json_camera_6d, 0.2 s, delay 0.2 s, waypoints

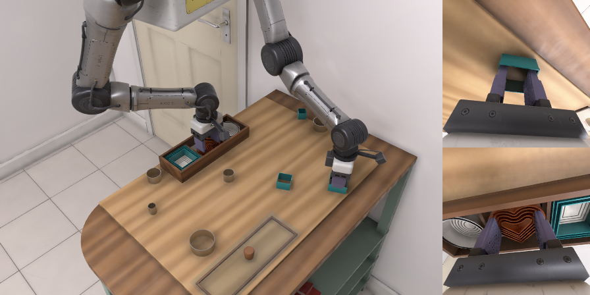R -43 -19 1333, 2 75 67, -71 48 -51, 56. L 352 96 1213, 3 75 66, -30 64 -71, 30. Base. Camera 928, -3 -75 -66
{"right": {"position": [-0.043, -0.019, 1.333], "rotation": [0.705, 0.460, -0.540, -0.709, 0.482, -0.515], "gripper": 0.056}, "left": {"position": [0.352, 0.096, 1.213], "rotation": [0.953, 0.177, -0.244, -0.300, 0.637, -0.710], "gripper": 0.030}, "base": [0.000, 0.000, 0.000]}

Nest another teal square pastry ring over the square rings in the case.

{"right": {"position": [-0.044, -0.027, 1.325], "rotation": [0.713, 0.446, -0.541, -0.700, 0.490, -0.520], "gripper": 0.056}, "left": {"position": [0.351, 0.087, 1.206], "rotation": [0.955, 0.171, -0.243, -0.295, 0.638, -0.711], "gripper": 0.033}, "base": [0.000, 0.000, 0.000]}
